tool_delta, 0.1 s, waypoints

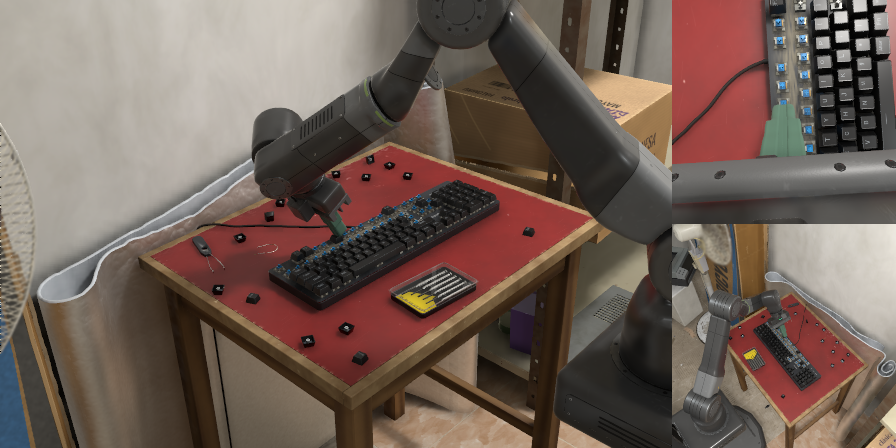R -29 664 1162, 35 88 33, 68 0 -73, 0. Base. Camera 710, -2 49 87, 100 5 0

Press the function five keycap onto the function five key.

R503500495500499501501 B500500500
